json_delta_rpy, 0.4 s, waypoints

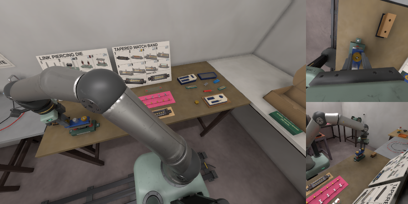R 347 517 106, -1 0 -100, 95 32 0, 27. Base. Camera 6 133 585, 60 -14 -79, -23 -97 0

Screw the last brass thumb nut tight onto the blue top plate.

{"arm": {"position": {"x": -0.1, "y": 0.0, "z": 0.0}, "rotation": {"roll": -0.2, "pitch": 0.0, "yaw": -28.1}, "grip": 0.38}, "base": {"forward": 0.0, "left": 0.1, "turn_left": 0.0}}
